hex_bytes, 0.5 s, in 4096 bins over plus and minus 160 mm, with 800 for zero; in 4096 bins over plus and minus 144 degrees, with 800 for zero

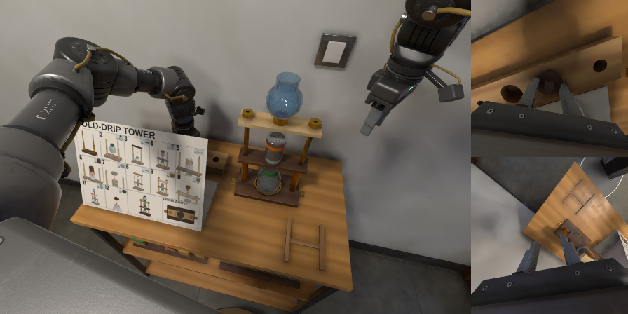R 313 344 392, 0 100 0, -77 0 -64, 42. L -171 632 575, 0 100 0, 67 0 -74, 42. Base. Head 21 49. Camera 692, 0 76 65, 100 0 0

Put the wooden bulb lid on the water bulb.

8008008008008008009DA8017FA809800800800FC3800800800800800
